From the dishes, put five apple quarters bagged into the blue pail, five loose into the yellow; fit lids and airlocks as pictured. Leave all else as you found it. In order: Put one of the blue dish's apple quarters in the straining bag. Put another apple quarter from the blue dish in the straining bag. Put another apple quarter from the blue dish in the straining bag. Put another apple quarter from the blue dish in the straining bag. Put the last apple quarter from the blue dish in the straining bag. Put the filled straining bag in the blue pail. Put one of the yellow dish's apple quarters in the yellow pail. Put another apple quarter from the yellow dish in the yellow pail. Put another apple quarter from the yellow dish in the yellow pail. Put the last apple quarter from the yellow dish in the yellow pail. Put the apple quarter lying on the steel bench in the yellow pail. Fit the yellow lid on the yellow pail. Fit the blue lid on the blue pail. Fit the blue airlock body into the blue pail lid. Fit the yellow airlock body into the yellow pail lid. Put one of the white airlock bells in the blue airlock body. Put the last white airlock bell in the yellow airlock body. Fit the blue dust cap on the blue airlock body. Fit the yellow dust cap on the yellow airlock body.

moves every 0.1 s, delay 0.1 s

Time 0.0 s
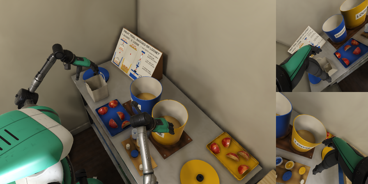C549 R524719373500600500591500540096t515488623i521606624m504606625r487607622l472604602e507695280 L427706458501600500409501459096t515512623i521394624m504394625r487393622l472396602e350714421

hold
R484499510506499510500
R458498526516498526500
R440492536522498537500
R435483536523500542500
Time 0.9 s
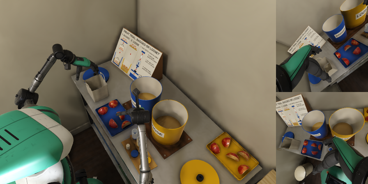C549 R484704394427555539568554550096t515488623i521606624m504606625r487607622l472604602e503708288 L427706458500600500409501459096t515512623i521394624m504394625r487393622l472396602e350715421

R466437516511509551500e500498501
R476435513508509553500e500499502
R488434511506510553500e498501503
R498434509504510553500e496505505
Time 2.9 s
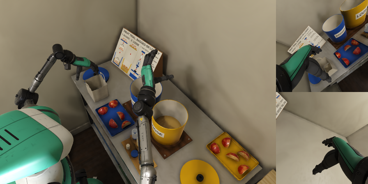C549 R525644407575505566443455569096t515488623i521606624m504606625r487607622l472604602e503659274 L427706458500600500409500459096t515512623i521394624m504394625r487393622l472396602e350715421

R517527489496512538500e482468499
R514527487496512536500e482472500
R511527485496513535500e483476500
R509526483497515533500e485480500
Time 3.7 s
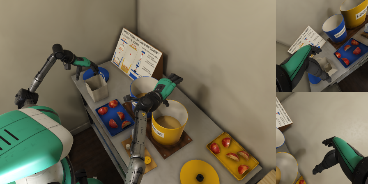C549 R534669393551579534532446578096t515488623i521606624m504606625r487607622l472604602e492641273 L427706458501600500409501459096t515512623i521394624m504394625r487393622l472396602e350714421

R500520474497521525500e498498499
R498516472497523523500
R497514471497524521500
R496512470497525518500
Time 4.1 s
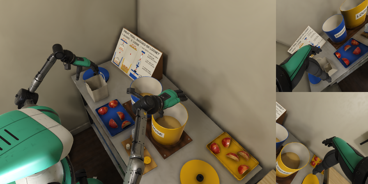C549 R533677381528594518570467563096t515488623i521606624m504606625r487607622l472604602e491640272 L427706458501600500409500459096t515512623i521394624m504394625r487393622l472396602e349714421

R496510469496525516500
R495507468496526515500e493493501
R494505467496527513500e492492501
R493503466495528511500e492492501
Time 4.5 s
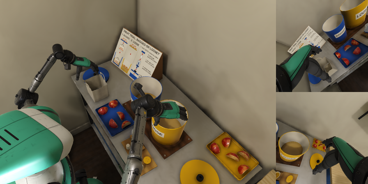C549 R531682368509599506594489533096t515488623i521606624m504606625r487607622l472604602e489638272 L427706458500600500409501459096t515512623i521394624m504394625r487393622l472396602e350714421

R494501471496524508500e494494502
R497500484497513504500
hold
hold
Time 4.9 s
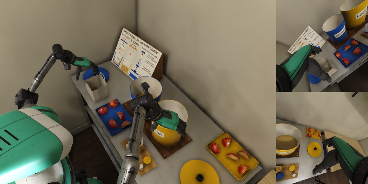C549 R529683358500600500600500507096t515488623i521606624m504606625r487607622l472604602e487636271 L426706458501600500409501459096t515512623i521394624m504394625r487393622l472396602e350714421

hold
R500500500500500500500 B501500502
B504499511
B508497524
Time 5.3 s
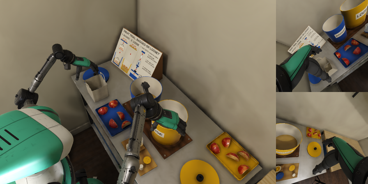C549 R529683359500600500600500508096t515488623i521606624m504606625r487607622l472604602e487636272 L426706458501600500409501458096t515512623i521394624m504394625r487393622l472396602e349714421

B513495538
B518494551
B522494562
R501500501 B524493569
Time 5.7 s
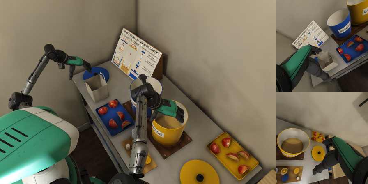C549 R528683374500600500598500520096t515488623i521606624m504606625r487607622l472604602e496636281 L414706461501600500415501447096t515512623i521394624m504394625r487393622l472396602e344714415

B526493574
B527493576
B526493575
B524493570
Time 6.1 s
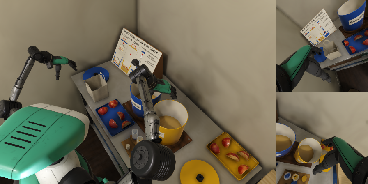C549 R523683402500600500591500541096t515488623i521606624m504606625r487607622l472604602e510636304 L393706462501600500428501430096t515512623i521394624m504394625r487393622l472396602e334715403

B522493562
L499499499 B519494552
B514496540
B509497526
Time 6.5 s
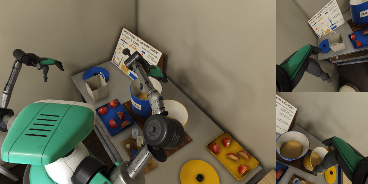C549 R515683423500600500583500556096t515488623i521606624m504606625r487607622l472604602e519636325 L376706460500600500441501419096t515512623i521394624m504394625r487393622l472396602e328715390

B504499512
hold
hold
hold
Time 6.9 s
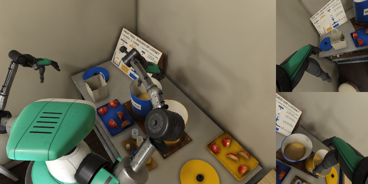C549 R512683427500600500581500558096t515488623i521606624m504606625r487607622l472604602e521636332 L372706459500600500444501417096t515512623i521394624m504394625r487393622l472396602e326715387

hold
hold
L501500500
L503501500
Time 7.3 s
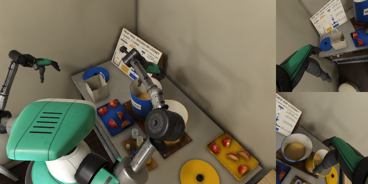C549 R512683427500600500581500558096t515488623i521606624m504606625r487607622l472604602e521636331 L373706459500600500444501417096t515512623i521394624m504394625r487393622l472396602e326714387

L506502501500501499500
L511503502e503503505
L515504503499501498500e505505508
L518506503499502498500e506505508
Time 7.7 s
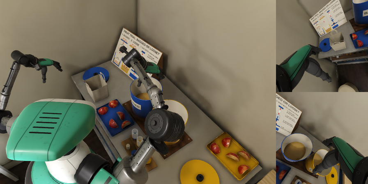C549 R512683427500600500581500558096t515488623i521606624m504606625r487607622l472604602e521636331 L376707460501600500443501418096t515512623i521394624m504394625r487393622l472396602e327715388

L521507504499503497500e506504508
L525507503500503497500e507505509
L529507503500503497500e508506511
L533507502499503497500e509505513
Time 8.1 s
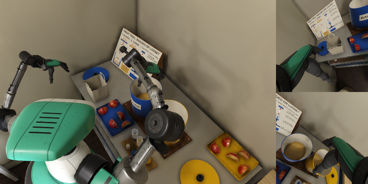C549 R512683427500600500581500558096t515488623i521606624m504606625r487607622l472604602e521636331 L386710461505600499440502420096t515512623i521394624m504394625r487393622l472396602e329717392

L536507501499504497500e510504514
L538507500500504497500e511504515
L541507498500505497500e512503516
L543507496500505497500e513502516
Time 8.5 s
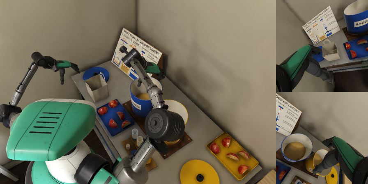C549 R512683427500600500581500558096t515488623i521606624m504606625r487607622l472604602e521636331 L401713462509600497436504424096t515512623i521394624m504394625r487393622l472396602e333718398

L544505494500505497500e513501516
L544506492500506498500e514500517
L544506490501506498500e514499517
L544506488501506498500e514498516
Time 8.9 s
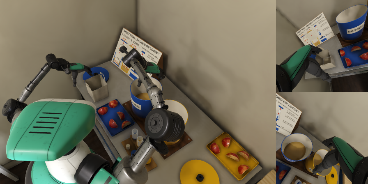C549 R512683427500600500581500558096t515488623i521606624m504606625r487607622l472604602e521636331 L420716460511599496429505429096t515512623i521394624m504394625r487393622l472396602e339717406

L543506486501506498500e513496516
L540506485501505499500
L538508483501505500500e512493515
L535508482502505500500e511492513
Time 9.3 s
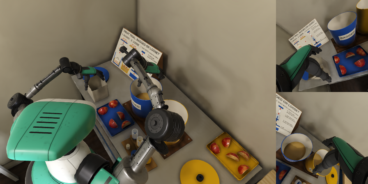C549 R512683427500600500581500558096t515488623i521606624m504606625r487607622l472604602e521636331 L438719454511599496424506435096t515512623i521394624m504394625r487393622l472396602e344715413

L532509481502505500500e510490512
L528510481501504500500e508489511
L525511482501504500500e507487510
L521513483501504501500e506486509
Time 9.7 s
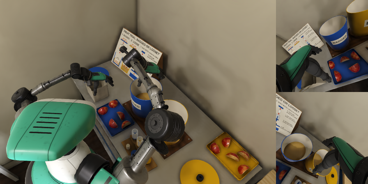C549 R512683427500600500581500558096t515488623i521606624m504606625r487607622l472604602e521636331 L451723447509600498420506441096t515512623i521394624m504394625r487393622l472396602e349711418

L517513484501503502500e505486508
L514513485501502502500e504486507
L511513486501502501500e502486505
L508514488501502501500e502487504
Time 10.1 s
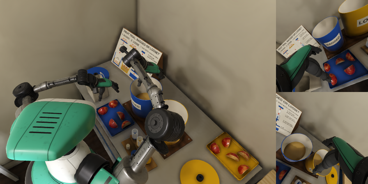C549 R512683427500600500581500558096t515488623i521606624m504606625r487607622l472604602e521636331 L458729440506600499417505444096t515512623i521394624m504394625r487393622l472396602e352705422

L505514489500501502500e502488504
L503513491500501502500e502489503
L502512492500501502500e501489503
L501511493e500489502
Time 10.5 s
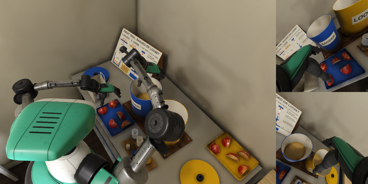C549 R512683427500600500581500558096t515488623i521606624m504606625r487607622l472604602e521636331 L460735436503600500416503446096t515512623i521394624m504394625r487393622l472396602e353700424

L499511494500500501500e500491501
L499509495500500501500e501491501
L498508496500499501500e500494500
L498506497500499501500e500495500
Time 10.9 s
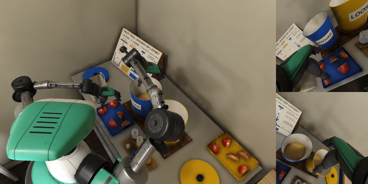C549 R512683427500600500581500558096t515488623i521606624m504606625r487607622l472604602e521636331 L460739434501600500416501446096t515512623i521394624m504394625r487393622l472396602e353696425

L498505497500500501500e500497500
L499504498e500496501
L499503499
hold
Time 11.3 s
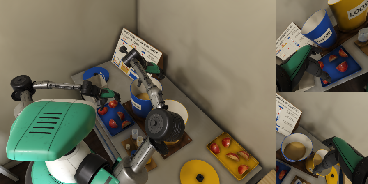C549 R512683427500600500581500558096t515488623i521606624m504606625r487607622l472604602e521636331 L459741433500600500416500446096t515512623i521394624m504394625r487393622l472396602e353694425

hold
hold
hold
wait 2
Li501500500r500507501l500501501
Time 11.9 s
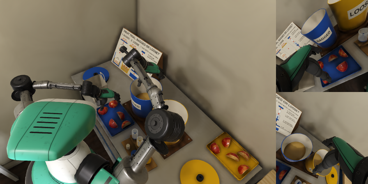C549 R512683427500600500581500558096t515488623i521606624m504606625r487607622l472604602e521636331 L459742433500600500416500446096t515512623i521394624m504394625r487393622l472396602e352694425

Li502500500m501500500r500533498l502518507
Lm502500500r502562474l505549500
Li502500500r502556453l507563474
Lr503532451l505545454
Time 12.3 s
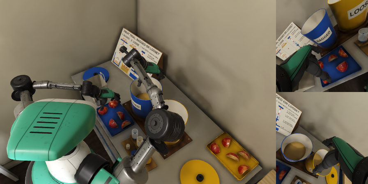C549 R512683427500600500581500558096t515488623i521606624m504606625r487607622l472604602e521636331 L459742433500600500416500446096t515512623i523394624m505394625r487443610l474430608e352694425

Ll503517458
Lr500501490
Ll501500496
L503505501t500495501i500508501m500505500r500500496l501500498
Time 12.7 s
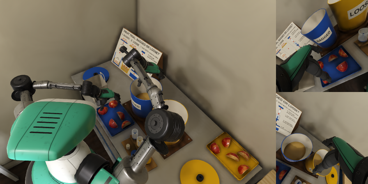C549 R512683427500600500581500558096t515488623i521606624m504606625r487607622l472604602e521636331 L459742433500600500416500446096t515512623i524395624m506394625r490460570l478461561e352694425

L509516504500502500500t500490501i500514501m500511500
L517530507501504499500t500489501i500514501m500512500
L523542511501505499500t500487500i500511500m500512500
L524545511501505498500t500488500i500511500m500512500
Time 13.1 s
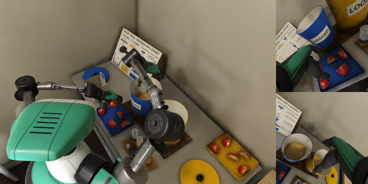C549 R512683427500600500581500558096t515488623i521606624m504606625r487607622l472604602e521636331 L464750435501600501414501449080t515502624i524409626m506405625r490460566l479461560e356697426

L520537509501504498500t500487500i500511500m500512500
L513524506t500493500i500504500m500510500
L506510503501501499500t500495500i500503500m500505500
Lt500501500m501500500
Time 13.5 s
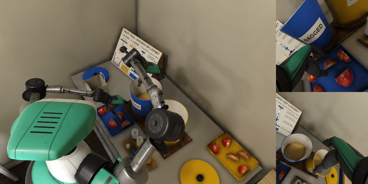C549 R512683427500600500581500558096t515488623i521606624m504606625r487607622l472604602e521636331 L471764439502600501412502453055t515489624i524419626m506418625r490460566l479461560e364704429

Lt500493500i500505500m500502500r500499499l500500499
L499500499t500499500i500501500m500502500r500499500
Lt500495500i500503500m500503500
L500500500t500501500i500499500m500501500
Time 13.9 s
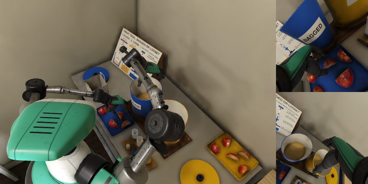C549 R512683427500600500581500558096t515488623i521606624m504606625r487607622l472604602e521636331 L471764439503600501412503453049t515486624i524422626m506420625r490460566l479461559e364704429

Li500499500l500500501
Lt500501500
L500505500
L501516500
L501525500e505506500
L501528500
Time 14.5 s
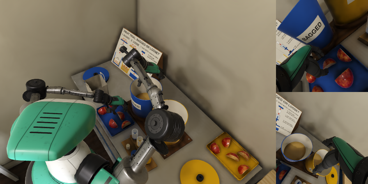C549 R512683427500600500581500558096t515488623i521606624m504606625r487607622l472604602e521636331 L472767439503600502412503453050t515486624i524421626m506421625r490459566l478461560e364705429

L501521501
L501512500
hold
Lm500498500
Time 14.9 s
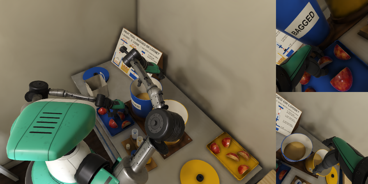C549 R512683427500600500581500558096t515488623i521606624m504606625r487607622l472604602e521636331 L472776439503600502412503453049t515486624i524421626m506422625r490459566l478461560e366708428

hold
Lt500495500i500505500m500504500
Lt500489500i500511500m500510501
Lt500488500i500513500m500511501
Lt500489500i500513500m500512500
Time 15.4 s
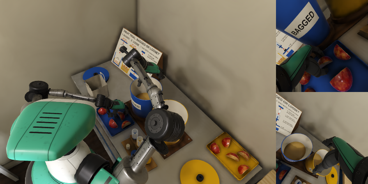C549 R512683427500600500581500558096t515488623i521606624m504606625r487607622l472604602e521636331 L472776439503600502412503453041t515482624i524426626m506426625r490459566l478461560e366708428

Lt500499499i500503499m500503499
Lt501492498i499504498m500502498r500500498l501500498
Lt502484496i498506497m500504497r500500497l501500497
Lt502480496i498508498m500506498
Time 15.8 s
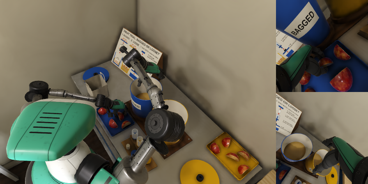C549 R512683427500600500581500558096t515488623i521606624m504606625r487607622l472604602e521636331 L472776439503600502412503453033t515480625i524431626m506432625r490459566l479461560e366708428

Li499510498m500507498r500500497l501500497
Lr500500497
Lt501483496m500508497l501499497
Lr500500497
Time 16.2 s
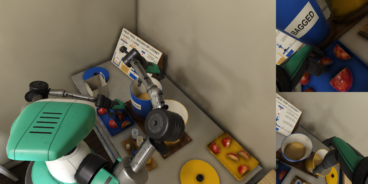C549 R512683427500600500581500558096t515488623i521606624m504606625r487607622l472604602e521636331 L472776439503600502412503453031t515477624i524430626m506431625r490460562l479461556e366708428

hold
L499492500t502483496r500499497l500500498
L498478500
L489466504500493501500
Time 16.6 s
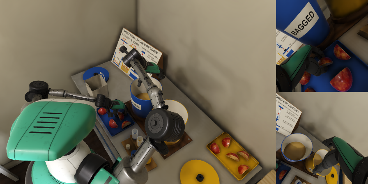C549 R512683427500600500581500558096t515488623i521606624m504606625r487607622l472604602e521636331 L472775439503600501412503453031t515477624i524430626m506431625r490460559l479460554e366708428

L469462511499481502500r500499498l500499499
L453463519497470503500
L447464524496465504500
L450465530495464504500r499499499l500499499
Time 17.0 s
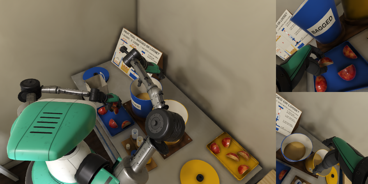C549 R512683427500600500581500558096t515488623i521606624m504606625r487607622l472604602e521636331 L461760443501600500425501433031t515477624i524431626m506432625r490458557l479459552e357701426

L457464538495463504500e488481495
L464464547495462504500
L471463553495463503500
L476465556495464502500
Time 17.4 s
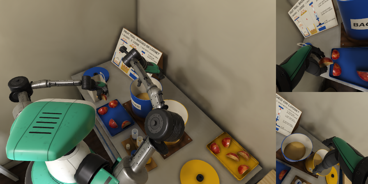C549 R512683427500600500581500558096t515488623i521606624m504606625r487607622l472604602e521636331 L442746458499600493470493405031t515477624i524431626m506432625r490458556l478458551e350694423

L478467558495464501500
L481483552495467501500
L487511539497475500500
L493536525499485500500
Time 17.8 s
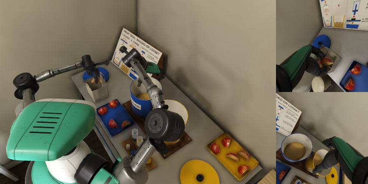C549 R512683427500600500581500558096t515488623i521606624m504606625r487607622l472604602e521636331 L433734480504599484519484403031t515477624i524431626m506432625r489458556l478458551e358692428

L498549512500493500500
L501554504e504513500
L502556500e505513500
L501551500e505513500
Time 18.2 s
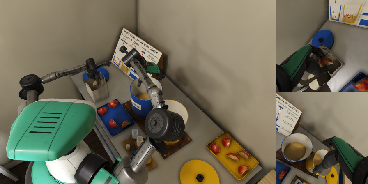C549 R512683427500600500581500558096t515488623i521606624m504606625r487607622l472604602e521636331 L431752487506598483532482407031t515477624i524431626m506432625r489458556l478458551e361697429

L501543499
L501530500500500500500
L501514500
hold
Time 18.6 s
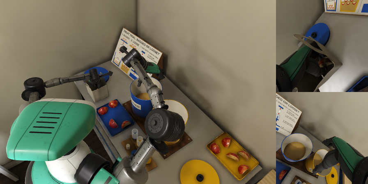C549 R512683427500600500581500558096t515488623i521606624m504606625r487607622l472604602e521636331 L432770487506598483532482407031t515477624i524431626m506432625r489458556l478458551e364703429

hold
Lt503483495m499507498r500499499
hold
hold
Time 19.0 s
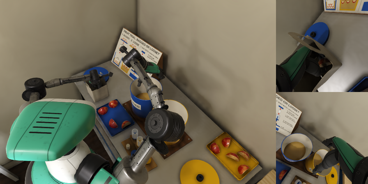C549 R512683427500600500581500558096t515488623i521606624m504606625r487607622l472604602e521636331 L432770487506598484532482407031t515477624i524431626m506432625r489457556l478458551e364703429

L499499500
hold
hold
hold
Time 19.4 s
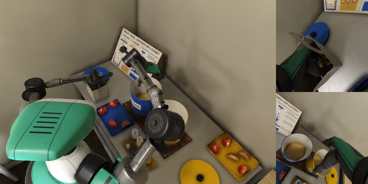C549 R512683427500600500581500558096t515488623i521606624m504606625r487607622l472604602e521636331 L432770487506598484532483407030t516477624i524431626m506432625r490457556l478458551e364703429

L500499500t501491498i499506498m500504499
Lt500499500i500501500m500501500
L500498500t500501500i500499500m500499500
L500495500t500501500i500498500m500498500
L500482500t500501500i500498500m500497500
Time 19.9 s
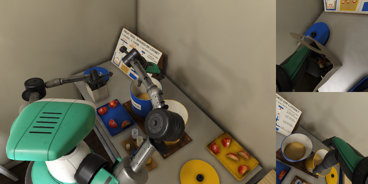C549 R512683427500600500581500558096t515488623i521606624m504606625r487607622l472604602e521636331 L432770487506598484532482407034t516479624i525429626m506431625r490457556l478458551e364703429

L500467500t500502500i500497500m500497500
L500449500t500508500i500491500m500491500r500501502l500501501
L501437499t500506500i499492500r500502506l501502505
L501431499t499504500i499495500r500501504l500501504e499479502
